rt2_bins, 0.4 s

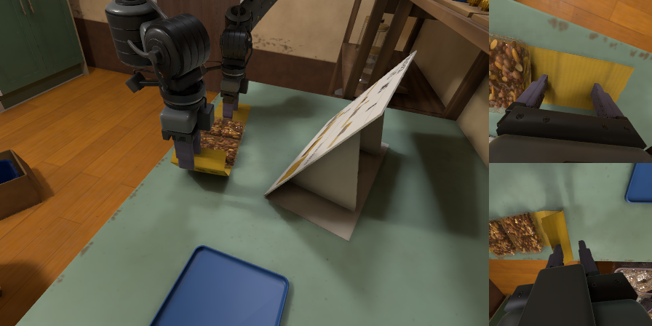R 418 -195 108, -9 6 -99, 82 -56 -11, 32. L 133 14 14, 0 0 -100, -83 56 0, 84. Base. Camera 825 -298 432, -68 37 -63, 42 90 8

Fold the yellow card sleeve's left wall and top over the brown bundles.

0 99 148 128 133 134 128 167 128 128 128 128 128 128 27 128 128 128
